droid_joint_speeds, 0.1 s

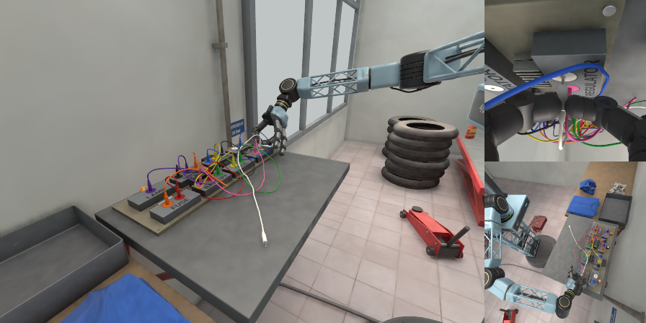R joints 78 100 84 74 -53 71 -173, 729 -355 64, 27 66 -70, -93 37 -1, 2, tips 0 -16 159, 30 95 176, 0 9 161, -30 95 176. Torso joints 633. Base. Camera 416 526 378, 39 -84 -39, -91 -40 -5

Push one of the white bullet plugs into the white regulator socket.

[-0.01, 0.01, 0.00, -0.02, 0.00, 0.00, -0.01, 1.00, 0.000, 0.020, -0.030, 0.000, 0.000, 0.000, 0.000, -0.040, -0.050, 0.000, 0.000, 0.000, -0.001, 0.000, 0.000, 0.00]
